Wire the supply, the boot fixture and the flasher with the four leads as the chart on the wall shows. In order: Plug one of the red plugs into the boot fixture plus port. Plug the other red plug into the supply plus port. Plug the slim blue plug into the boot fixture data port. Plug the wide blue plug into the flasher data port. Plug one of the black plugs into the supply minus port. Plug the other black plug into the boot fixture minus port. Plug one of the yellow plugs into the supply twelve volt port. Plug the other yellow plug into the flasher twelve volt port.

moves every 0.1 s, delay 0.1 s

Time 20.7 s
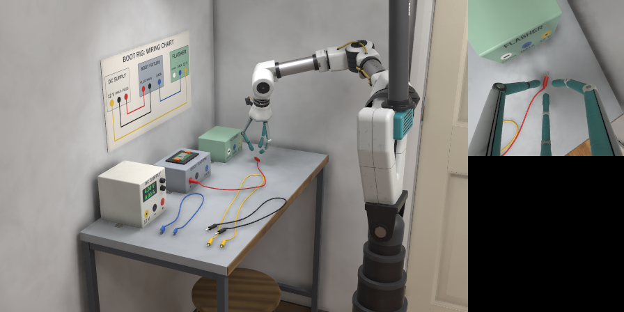C521 R520721827496596528600502508028t500479699i518511699m482510699e609627805

hold
hold
hold
R501503499500494500500
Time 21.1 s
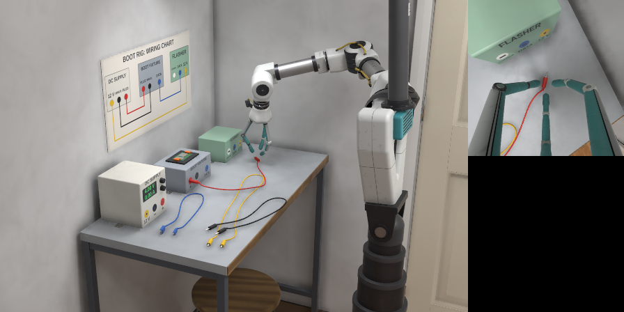C521 R520722827497596528600501508028t500479699i518511699m482510699e609627805

R502508500500488500500
R503513501500483501500
R504514501500483501500t500502500i498499500m502499500
R503515501500487501500t500504499i495496498m506497498
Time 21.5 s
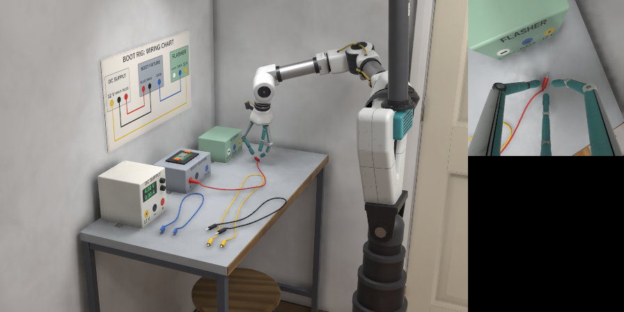C521 R520725828494596527598501518028t500479699i518511699m482510699e610629805

R502515499t500501500i499499500m501499500
R501515499t500504499i494496498m506497498
R501512499t500510497i488493496m512493496
R501508499t500499501i502501501m498501501
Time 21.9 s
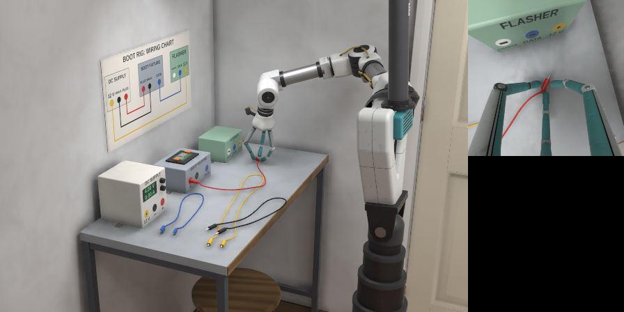C521 R521730828490596526596502529021t500482699i514508698m486508698e613631805

Rm493504503
R500502499t500495502i509505503m489505504
Ri500500501m492503504
Rt500497501i496498500m493503503
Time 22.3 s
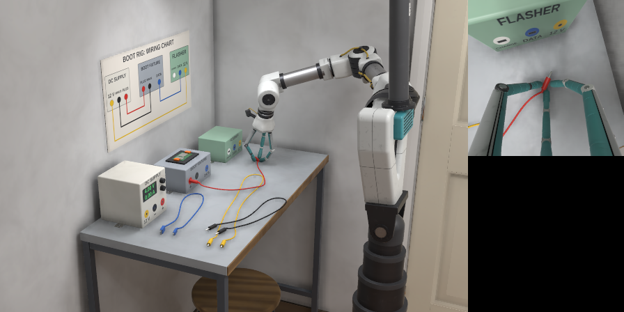C521 R521732828490596526596502529017t500484699i516509699m492506697e612632806

Rt500498501m494502503
Ri496497500
Ri496498500
Ri496498500
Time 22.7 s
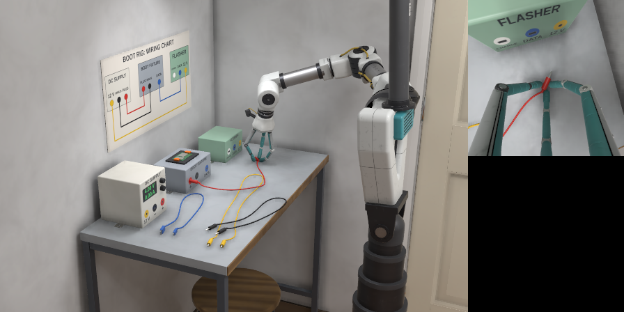C521 R521732828490596526596502529014t500484699i512507699m491506697e612632805

Ri496497500
Ri500499500
Rt500506498i492495496m503497499
Rt500513496i483490492m512492496
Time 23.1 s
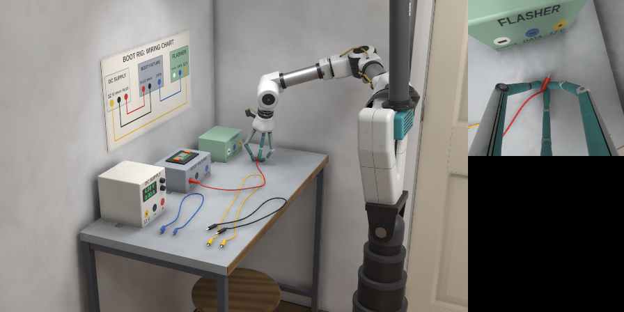C521 R521732828490596526596502529012t500484699i509505700m491506697e612632806

R501502499t500519493i478487489m519487492
R502496499i483487492
R502488499t500518494
R502472499
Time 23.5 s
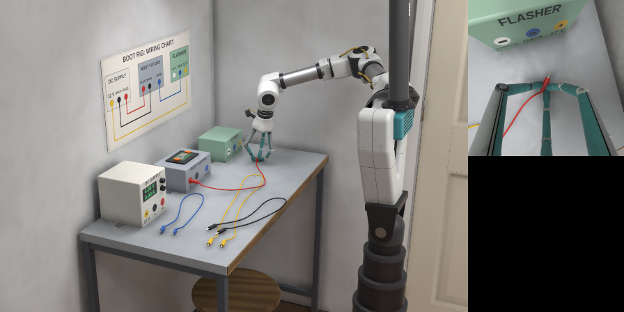C521 R521732828490596526596502529005t500486698i503504697m495505696e612632806

R501459498t500512496i492491496m509492496e506488499
R501463498e504489499
Ri492490496
hold
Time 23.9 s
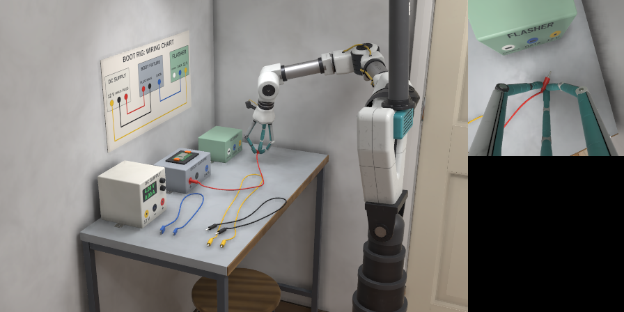C521 R521722828490596526596502529006t500486698i504504698m494505697e615629805

hold
R500498498
R500498498500500500500
R497498490500499502500
